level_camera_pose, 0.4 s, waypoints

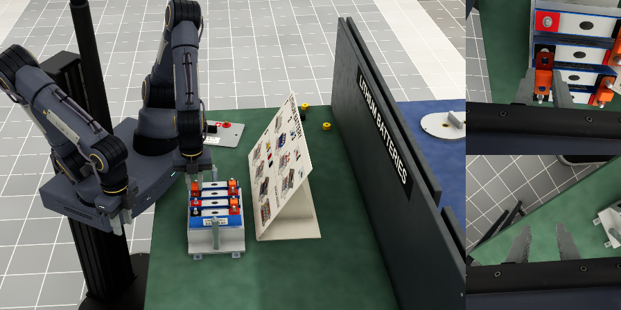R -307 976 1027, 0 100 0, 44 0 90, 33. L -145 1065 1282, 0 100 0, 100 0 4, 21. Base. Camera 2071, -2 60 80, 100 3 0
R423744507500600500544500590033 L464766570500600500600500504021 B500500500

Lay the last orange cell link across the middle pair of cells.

L464770570500600500600500504000
